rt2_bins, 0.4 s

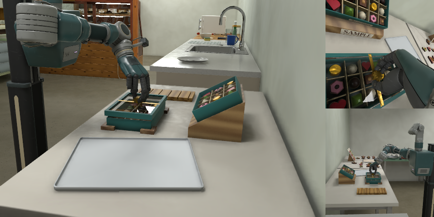R 450 -206 77, 0 0 -100, 76 -65 0, 23, tips 16 26 125, 24 64 126, 6 64 125, -10 41 61, -21 40 55. Base. Camera 714 -1213 352, -17 94 -29, 98 19 3

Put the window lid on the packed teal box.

0 128 127 121 127 128 128 233 128 128 128 128 128 128 128 128 128 128 128 128 128 128 128 128 128 128
